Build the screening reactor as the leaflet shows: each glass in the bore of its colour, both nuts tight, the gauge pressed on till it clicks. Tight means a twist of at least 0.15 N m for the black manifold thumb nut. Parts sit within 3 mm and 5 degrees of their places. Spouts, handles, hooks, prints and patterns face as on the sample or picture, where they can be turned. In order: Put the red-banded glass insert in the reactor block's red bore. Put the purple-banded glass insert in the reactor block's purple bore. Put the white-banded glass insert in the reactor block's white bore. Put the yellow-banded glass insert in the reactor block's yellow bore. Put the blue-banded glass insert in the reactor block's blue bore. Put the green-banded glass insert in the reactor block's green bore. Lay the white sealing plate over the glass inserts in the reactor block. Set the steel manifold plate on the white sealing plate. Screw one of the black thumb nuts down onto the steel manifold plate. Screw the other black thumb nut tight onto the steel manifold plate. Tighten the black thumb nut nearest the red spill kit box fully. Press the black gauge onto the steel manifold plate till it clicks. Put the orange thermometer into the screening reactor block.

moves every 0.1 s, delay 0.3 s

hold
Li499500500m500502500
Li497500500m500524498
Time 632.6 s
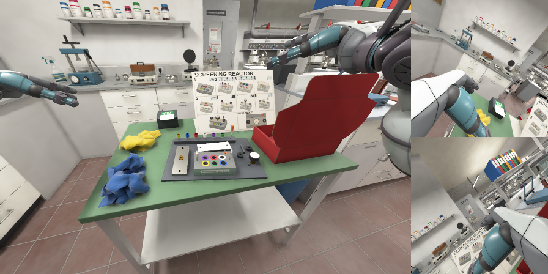C532 R551503358430526566562476575119t521486652i530630654m506630655e643586286 L397531354567549555564497424119t521513652i530370654m506370654e361605249

Li494500500m500554482
Li493500499m502565454
Lm503546449
Lm502519465
hold
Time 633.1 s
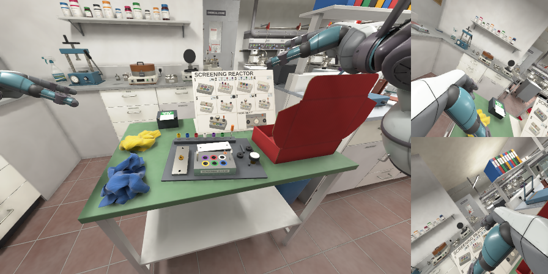C532 R551503358430526566562476575119t521486652i530630654m506630655e643586286 L397531354567549555564497424101t521514652i525371653m506414643e361605249

Lm500501492
hold
Le493495493
Le481487482
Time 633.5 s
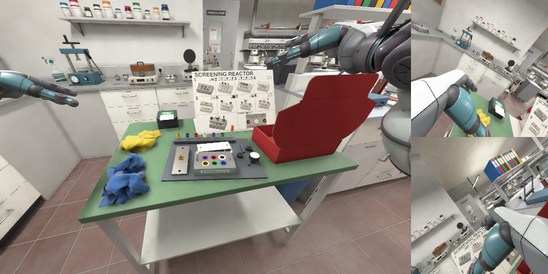C532 R551503358430526566562476575119t521486652i530630654m506630655e643586286 L397531354567549555564497424083t521514652i522374654m508446598e361605249

Le474480474
Le474477473
Le476476473
Le477475474
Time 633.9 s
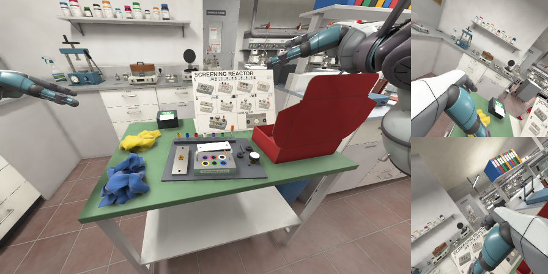C532 R551503358430526566562476575119t521486652i530630654m506630655e642586285 L397531354567549555564497424083t521514652i522374654m508446593e358603246

L500499500e478473474
Le480472475
Le482471476
Le484471477
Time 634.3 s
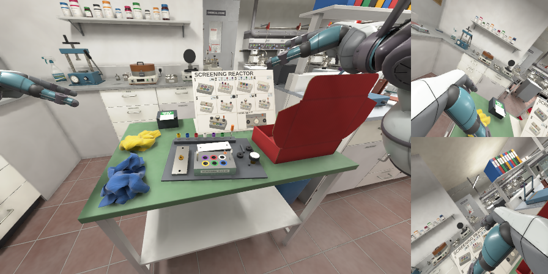C532 R551503358430526566562476575119t521486652i530630654m506630655e643586286 L397531354567549555564497424083t521514652i522374654m508446593e347592234

L500500500e485470478
Le487471480
Le489472482
Le491473484
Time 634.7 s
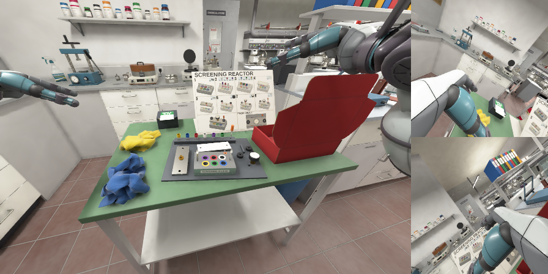C532 R551503358430526566562476575119t521486652i530630654m506630655e643587286 L397532354567549555565497424083t521514652i522374654m508446593e339580224

Le492474484
Le493475485
Le495477489
Le496480490
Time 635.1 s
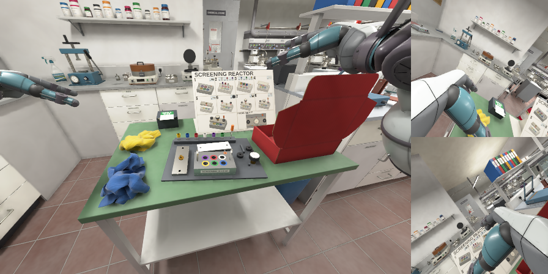C532 R551503358430526566562476575119t521486652i530630654m506630655e643586286 L397531354567549555565497424083t521514652i522374654m508446593e334567217

Le497481491
Le497483491
Le498484493
Le498485493
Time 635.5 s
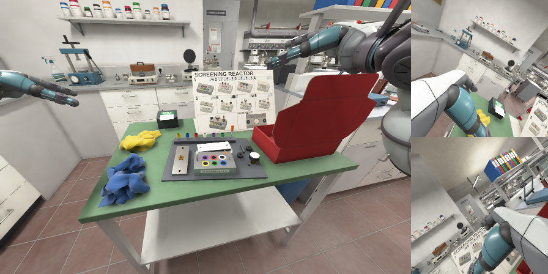C532 R551503358430526566562476575119t521486652i530630654m506630655e643586286 L397532354567549555565497424083t521514652i522374654m508446593e331557211

Le499485495
Le499487495
hold
Le499490495
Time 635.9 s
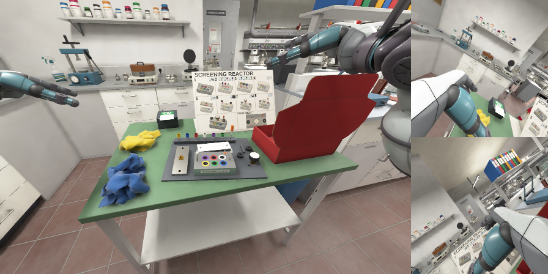C532 R551503358430526566562476575119t521486652i530630654m506630655e643586285 L397532354567549555565497424083t521514652i522374654m508446593e330550208

hold
Le499491496
Le499489495
hold
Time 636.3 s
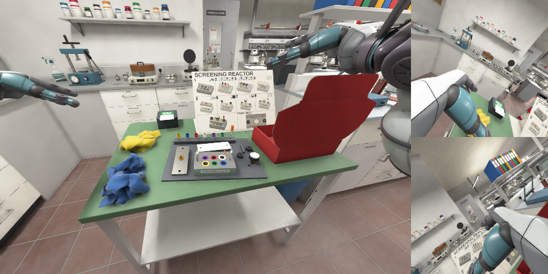C532 R551503358430526566562476575119t521486652i530630654m506630655e643587285 L397532354567549555565497424083t521514652i522374654m508446593e330545206

Le499494497
hold
L500499500
hold
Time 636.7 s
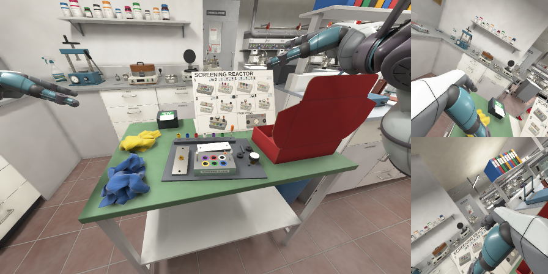C532 R551503358430526566562476575119t521486652i530630654m506630655e642587285 L397532354567549555565497424083t521514652i522374654m508446593e330542205

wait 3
Re500500500 Le500494498
hold
Re500501500 Le500492497
hold
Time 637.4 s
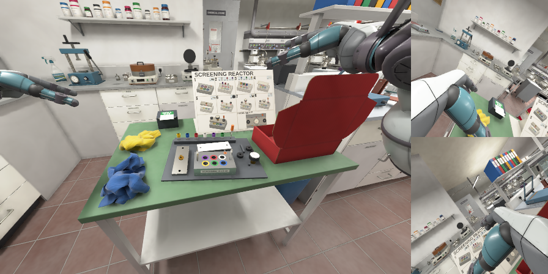C532 R551503358430526566562476575119t521486652i530630654m506630655e643586286 L397531354567549555565497424083t521514652i522374654m508446593e330540205

Re500501500 Le500493498
hold
Re500500500 Le500493498
hold
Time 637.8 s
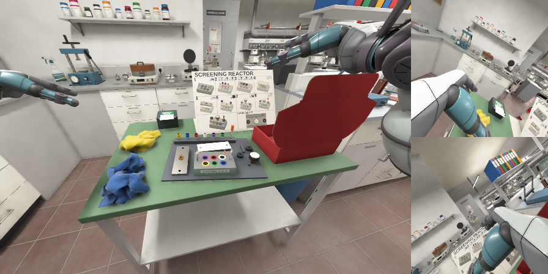C532 R551503358430526566562476575119t521486652i530630654m506630655e642586286 L397531354567549555565497424083t521514652i522374654m508446593e330537204

Le501494497
hold
Re500500500 Le500493498
hold
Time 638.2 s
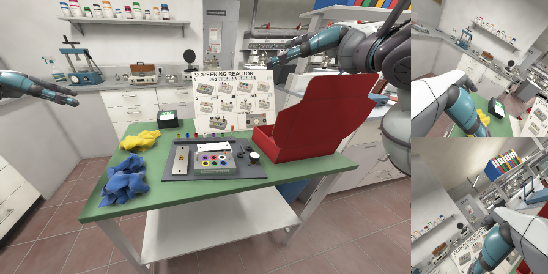C532 R551503358430526566562476575119t521486652i530630654m506630655e642586286 L397531354567549555565498424083t521514652i522374654m508446593e330535203

Le501493497
hold
Le501493498
hold
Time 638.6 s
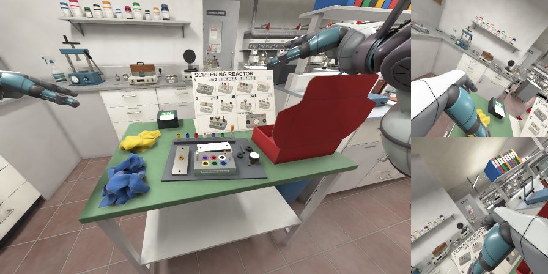C532 R551503358430526566562476575119t521486652i530630654m506630655e642587286 L397532354567549555565497424083t521514652i522374654m508446593e330533202

Le501492498
hold
Le501492498
hold
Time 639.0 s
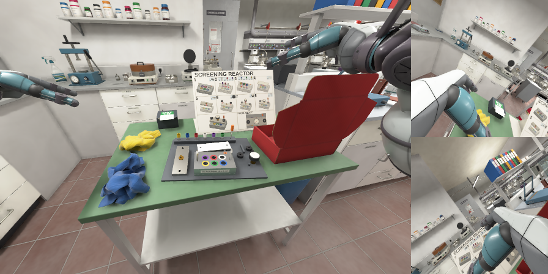C532 R551503358430526566562476575119t521486652i530630654m506630655e642586286 L397531354567549555565498424083t521514652i522374654m508446593e330530201

hold
Le501496500
hold
hold
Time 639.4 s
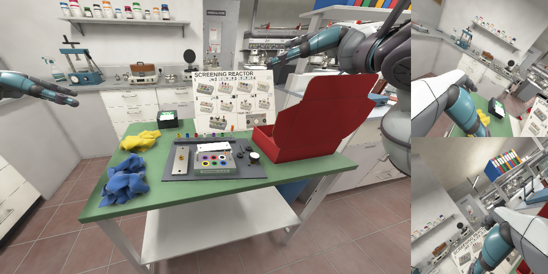C532 R551503358430526566562476575119t521486652i530630654m506630655e642587286 L397531354567549555565498424083t521514652i522374654m508446593e331527201

hold
hold
R506494501 L509500504503505504500t500498501i500503501
R512487502 L518501508505510509500t500494501i500507500e500499512
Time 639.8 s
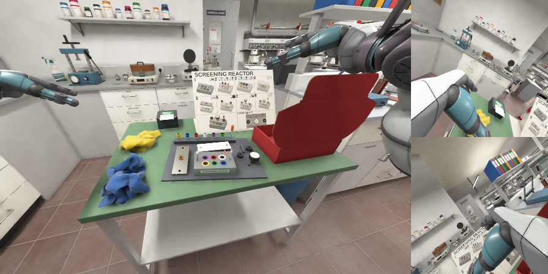C532 R551503358430526566562476575119t521486652i530630654m506630655e642586286 L397531354567549555565497424083t521514652i522374654m508446593e331526200

R517483503 L523501510506513511500t500491501i500509500e500502517
R519482504 L523502510506513512500t500489501i500509499e500502517
R518482504 L522502510507513512500t500489501i500509500e501503519
R517482503 L523502510507513511500i500510500e501504520
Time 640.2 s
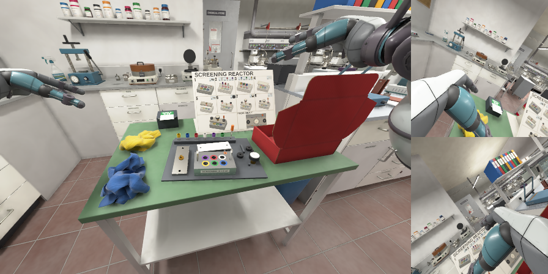C532 R554499359430526566562476575119t521486652i530630654m506630655e644585285 L402532356568552551557507418077t521511653i522381655m508446593e331525203

R515484502 L523503510507513511500t500496498i500510500e502505522
R513487502 L523503510507513511500t500494499i500511500e503501522
R508493502 L524504510506513511500t500492500i500511500e503498521
L524503510507513511500t500490500i500511500
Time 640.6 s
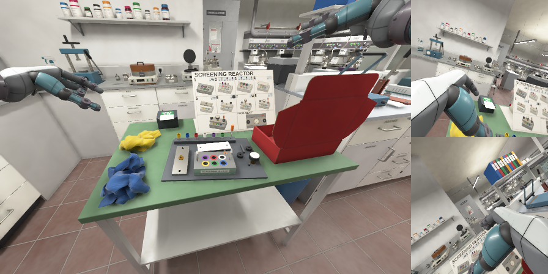C532 R562492360430526566562476575119t521486652i530630654m506630655e646580284 L413533360568560543536524410058t522498654i522393655m508446593e331527212

L523504510507513511500t499489500i500510500
L523504510506513511500t500489500i501510500
L524505510507513512500t500489500i501510500
L524505510507513512500t500490500i500505500
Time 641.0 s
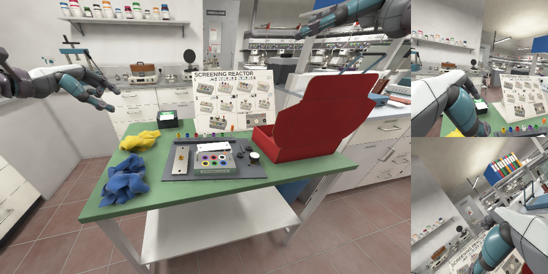C532 R565489361430526566562476575119t521486652i530630654m506630655e647578284 L423535364564568536513537408041t522488653i522407655m508446593e333526221

L524506510506513511500t500490500i500504500
L524506510506513511500t500489500e509498527
L524506509507513512500t501497499i501506499m500500499
L524505509507513512500t501487497i502517496m500500497
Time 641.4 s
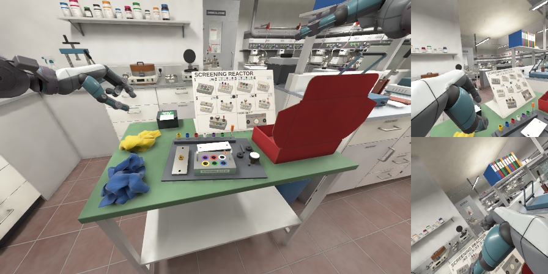C532 R565489361430526566562476575119t521486652i530630654m506630655e647578284 L432537368559574531490545411024t521476653i523417655m508446593e336525232

L524507509506513511500t500499500i500499500m500499500
L525507510507513511500t500497500i500499500m500500501
L524508510507513512500t499502501i498491502e513501527
L524508509506513512500i499496501
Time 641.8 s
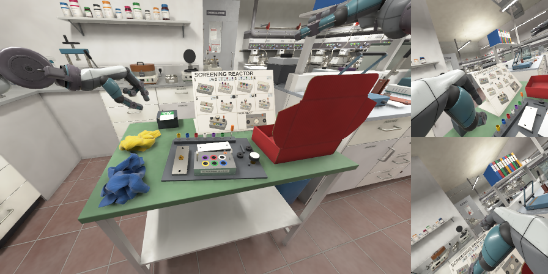C532 R565489361430526566562476575119t521486652i530630654m506630655e647578284 L443540372550582528461550422005t522463652i524429653m508446591e340525244

L524507509506512511500
L525508509507512511500
L524509509507513512500
L524509509506513512500e518500527
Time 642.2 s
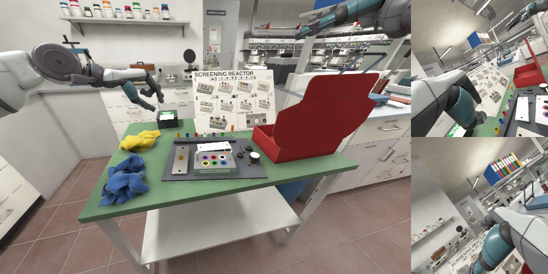C532 R565489361430526566562476575119t521486652i530630654m506630655e647578284 L454544376541587527439548437011t521464653i523420655m508446593e345526256

L525509509506513511500e519497526
L525509509507513511500
L525509508507513512500
L525509508506513512500
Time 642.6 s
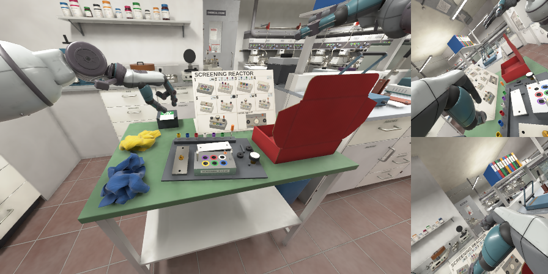C532 R565489361430526566562476575119t521486652i530630654m506630655e647578284 L464548380531591529420541456011t521465653i523420655m508446593e353527268

R500500500 L525509509506512512500e523494524
L525511508507512512500e523495523
L524510508507513512500e524495522
L524510508506513511500
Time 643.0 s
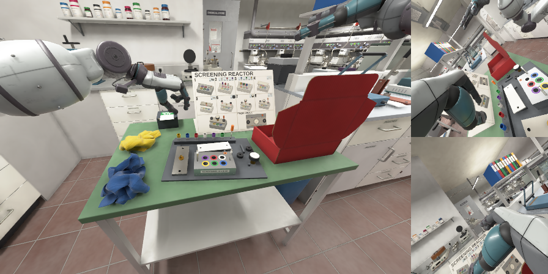C532 R565489361430526566562476575119t521486652i530630654m506630655e647578284 L475552384521592533407529477011t521465653i523420655m508446593e362527280

L523508508506512510500
L520511506505510510500
L512505504503506506500
hold
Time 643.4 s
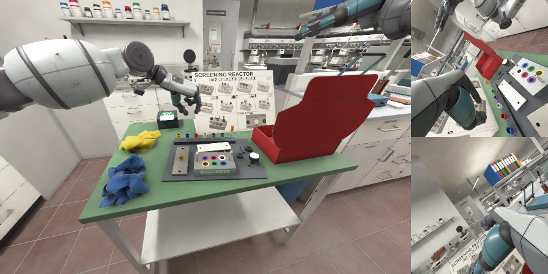C532 R565490361430526566562476575119t521486652i530630654m506630655e647578284 L485557388512591539401514498011t521465653i523420655m508446593e373526290

hold
hold
hold
hold
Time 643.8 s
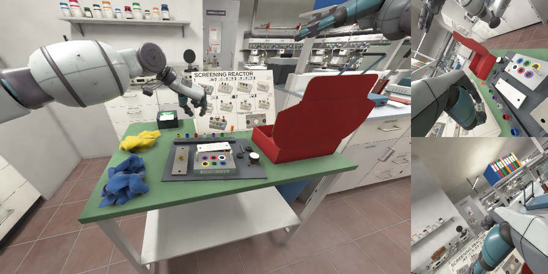C532 R565490361430526566562476575119t521486652i530630654m506630655e647578284 L489559389509591542400507506011t521465653i523420655m508446593e379525294

hold
hold
hold
L500506501500492500500
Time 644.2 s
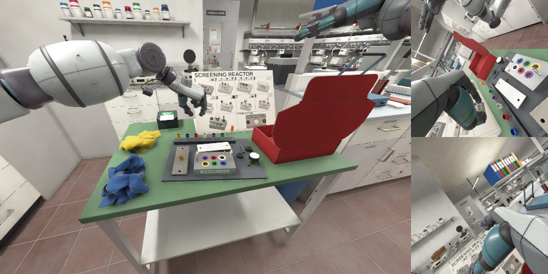C532 R565490361430526566562476575119t521486652i530630654m506630655e647578284 L489559389509591542400507506011t521465653i523420655m508446593e379525294

L501511502500485500500e497484495
L501513502501482500500
L501512502501482500500
L501513502500482500500
L501513502500482500500e506480499
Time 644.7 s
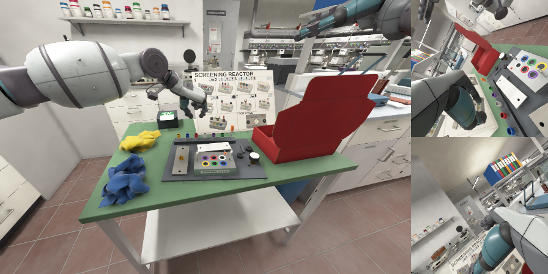C532 R565490361430526566562476575119t521486652i530630654m506630655e647578284 L489562390502591542401506491011t521465653i523420655m508446593e378522293

L501513503500482500500e508480500
L501512502500482500500
L501512503501482500500
L501513503501482500500
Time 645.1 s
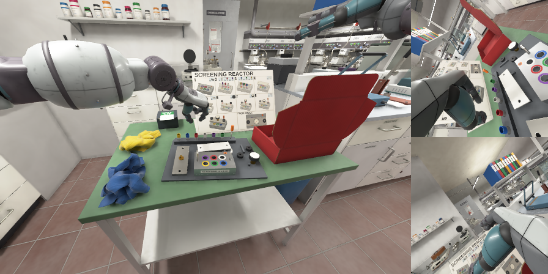C532 R565489361430526566562476575119t521486652i530630654m506630655e647578284 L488568391490591541407506464011t521465653i523420655m508446593e379514292

L501513503500482500500
L501513503500482500500e514495508
L501513503500482500500
L501511503501483500500
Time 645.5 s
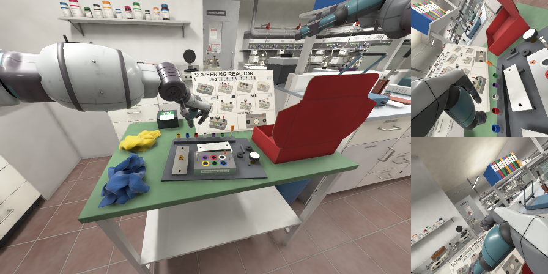C532 R565489361430526566562476575119t521486652i530630654m506630655e647578284 L488573392479590537420507440011t521465653i523420655m508446593e383509294

L501507502501490501500
hold
L499500500500500500500
hold
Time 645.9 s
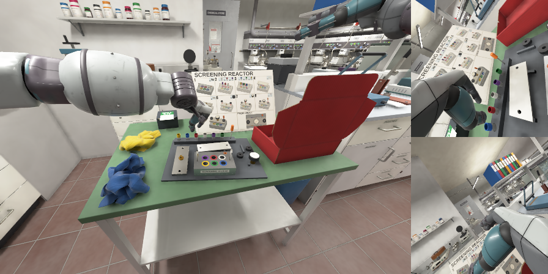C532 R565489361430526566562476575119t521486652i530630654m506630655e647578284 L488578393471590532437507422011t521465653i523420655m508446593e389509297

hold
hold
hold
L500509499499500500500
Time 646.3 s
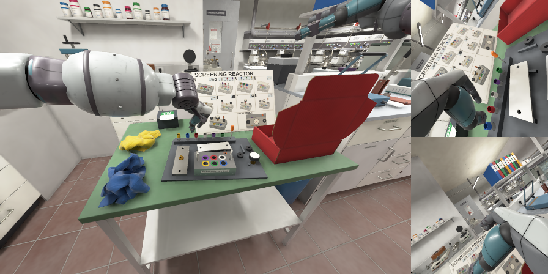C532 R565489361430526566562476575119t521486652i530630654m506630655e647578284 L488578394470590531438507422011t521465653i523420655m508446593e390509298

L500518498
L500522499
L500519499499499500500e502506503
L500511499
hold
